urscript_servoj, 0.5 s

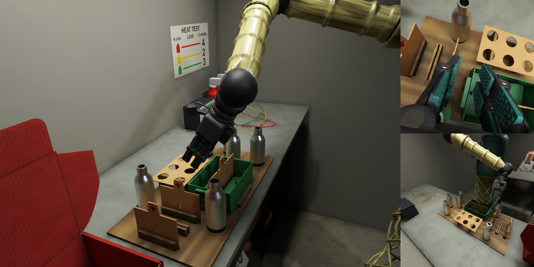R joints 110 20 60 103 71 73 112, 806 -8 205, 49 -22 -84, -42 -91 0, 32. Torso joints 701. Camera 736 672 555, 7 -92 -39, -100 -5 -6
servoj([1.9186, 0.3463, 1.0427, 1.8015, 1.2398, 1.2773, 1.9624])
rq_move(183)
set_torso([0.701])

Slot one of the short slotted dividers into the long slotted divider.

servoj([1.8579, 0.2733, 1.0342, 1.6998, 1.2188, 1.2503, 1.9630])
rq_move(164)
